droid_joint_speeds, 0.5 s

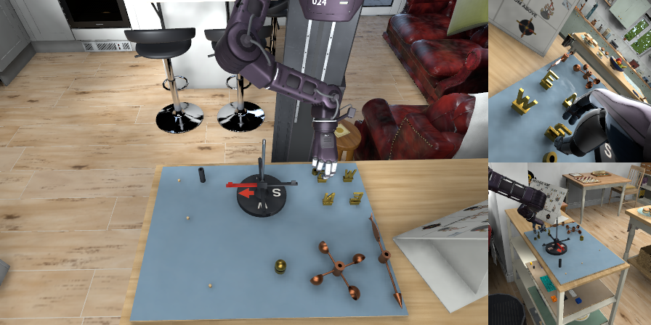R joints 68 13 -123 104 17 -72 112, 400 43 65, -1 0 -100, 98 18 -1, 27, tips 13 19 105, 20 59 106, 5 59 105, -8 34 55, -18 33 50. Torso joints 888. Base. Camera 989 -81 721, -66 -12 -74, -16 99 -1

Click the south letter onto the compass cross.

[-0.15, 0.00, 0.05, -0.15, -0.10, 0.06, -0.06, 0.85, 0.001, 0.017, -0.004, 0.000, -0.013, -0.003, 0.000, -0.013, -0.003, 0.000, 0.000, -0.002, -0.001, 0.000, -0.003, 0.000, 0.000, 0.000, 0.000]
